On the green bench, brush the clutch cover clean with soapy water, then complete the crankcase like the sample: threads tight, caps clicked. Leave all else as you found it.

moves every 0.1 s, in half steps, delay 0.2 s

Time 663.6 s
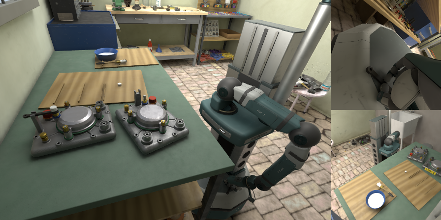C536 R614752398505599515421495561000t518536605i519557606m507543564e639613372

hold
R503502499
hold
R506500496
R508498495
R508494496
R503488499500500500500
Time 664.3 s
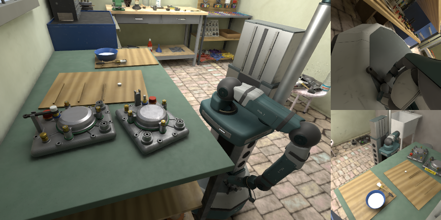C536 R614752398505599515421495561000t518536605i519557607m507544563e639613372

R503484499
R501486498t501512494i502488494m500501499
R500490500
R499496502
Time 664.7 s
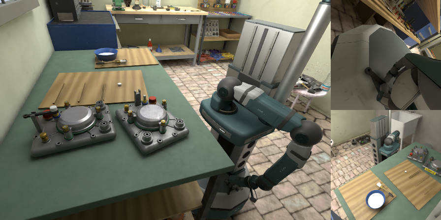C536 R615750397505599515421495561000t518536606i519557607m507544563e640611372

Rt501513493i498489492
hold
Rt503512494i498490493
R500502500t503509495i499491494
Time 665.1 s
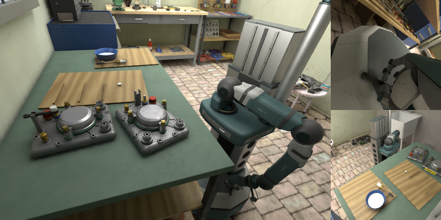C536 R615749397505599515421495561000t517536606i523555608m507545562e640609372

R500506500t503508496i499493495
R500508500t503507496i500494496
R500508500t502507496i500496498
R500508500t501507496i500498500
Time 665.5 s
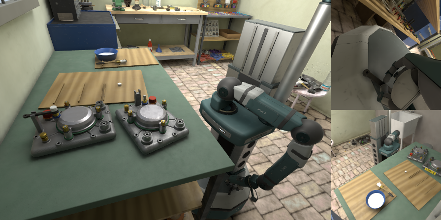C536 R615749397505599515421495561000t517535607i520555607m507545562e640610372

R500506500
Rt501506496
R503504499
Rt501505497
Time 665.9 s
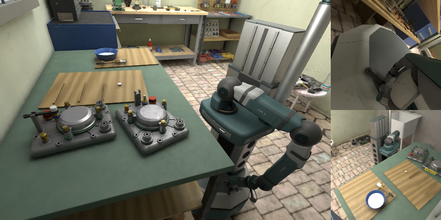C536 R615750397505599515421495561000t518535607i519555606m507545562e640611372

R500502500m500500501
hold
hold
Rt501503499i501497499
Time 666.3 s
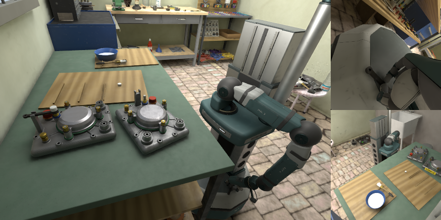C536 R615751397505599515421495561000t518536606i519556607m507545562e640612372

Rt500501500i500499500
Rt500499500i500501500
Rt500496500i499503500
Rt500494500i499506500
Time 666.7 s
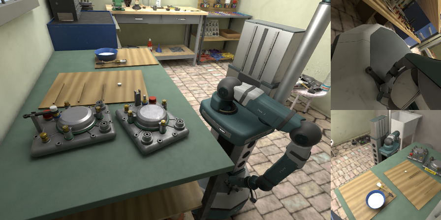C536 R615751397505599515421495561000t518536606i519557608m507545563e639612372

Rt499485501i498517500m500499505
Rm500500506
Rt499490501m500500506
Rt499496499m500500505
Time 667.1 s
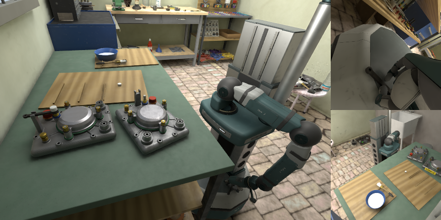C536 R615751397505599515421495561011t518529607i518564608m507545564e639612372

Rm500499504
Rm500499504
hold
hold
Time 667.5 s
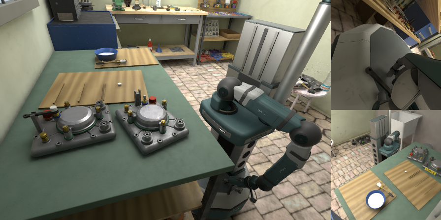C536 R615751397505599515421495561025t516519607i516574608m507544572e639612372

Rt512499500i505492504
Ri505489499
Rt511499500i504487496
Rt510499499i501486493
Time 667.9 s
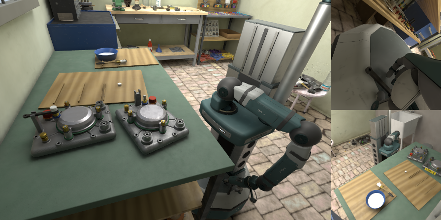C536 R615751397505599515421495561024t522518607i519571610m507544574e639612372

Rt510500499i501488495
Rt510500498i500489495
Rt509500498i499490495
Rt509500498i498490495
